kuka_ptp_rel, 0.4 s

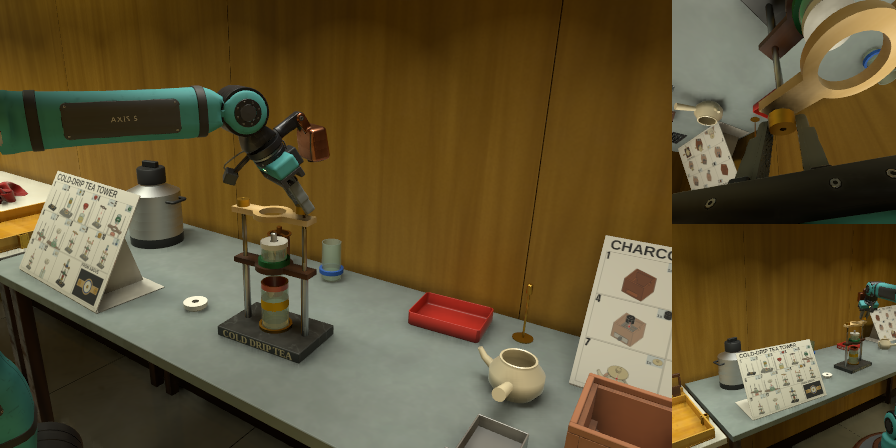R joints 40 -19 108 0 58 -1, 457 -337 319, 41 -35 -84, 64 77 -1, 26. Base. Camera -437 -763 610, 88 35 -32, 37 -93 1

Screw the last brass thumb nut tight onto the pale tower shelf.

PTP_REL {A1 -0.59, A2 0.03, A3 0.00, A4 -0.39, A5 0.00, A6 0.70}
GRIP(0.0)
